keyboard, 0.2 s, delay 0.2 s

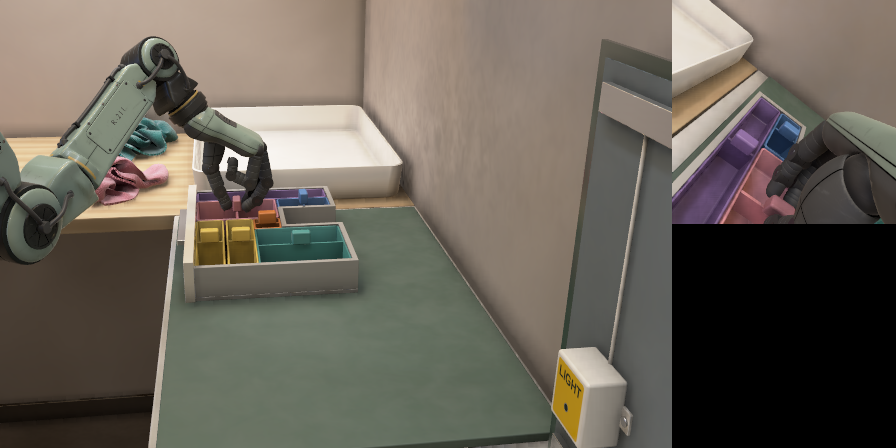R -156 449 1247, 2 100 -1, 99 -2 13, 14, tips 19 36 148, 31 69 150, 8 69 150, -13 51 68. Base. Camera 528, 0 37 93, 100 -1 0

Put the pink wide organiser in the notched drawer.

> r2 z7 thumb 1 0 0 index 0 4 0 middle 0 4 0 ring 0 -3 6
